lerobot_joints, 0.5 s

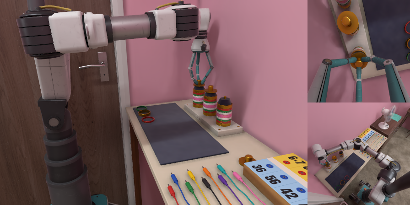R joints 97 3 -88 74 92 -93 -64, 646 109 149, 0 0 -100, -71 71 0, 16, tips 0 -13 199, 12 7 199, -13 8 199. Torso joints 296. Base. Camera 170 -869 416, 23 92 -32, 97 -25 -4
{"j1.pos": 97.3, "j2.pos": 3.3, "j3.pos": -88.0, "j4.pos": 73.8, "j5.pos": 91.6, "j6.pos": -92.8, "j7.pos": -64.3, "grip.pos": 9, "thumb_x.pos": 0.0, "thumb_y.pos": -13.2, "thumb_z.pos": 198.5, "index_x.pos": 12.3, "index_y.pos": 7.4, "index_z.pos": 198.7, "middle_x.pos": -13.2, "middle_y.pos": 8.3, "middle_z.pos": 198.7, "t1.pos": 296.4, "forward.pos": 0.0, "left.pos": 0.0, "turn_left.pos": 0.0}

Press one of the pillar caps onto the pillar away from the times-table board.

{"j1.pos": 97.3, "j2.pos": 3.2, "j3.pos": -88.0, "j4.pos": 73.7, "j5.pos": 91.5, "j6.pos": -92.8, "j7.pos": -64.2, "grip.pos": 15, "thumb_x.pos": 0.0, "thumb_y.pos": -20.2, "thumb_z.pos": 198.9, "index_x.pos": 17.3, "index_y.pos": 10.5, "index_z.pos": 199.4, "middle_x.pos": -17.8, "middle_y.pos": 10.5, "middle_z.pos": 199.1, "t1.pos": 296.7, "forward.pos": 0.0, "left.pos": 0.0, "turn_left.pos": 0.0}
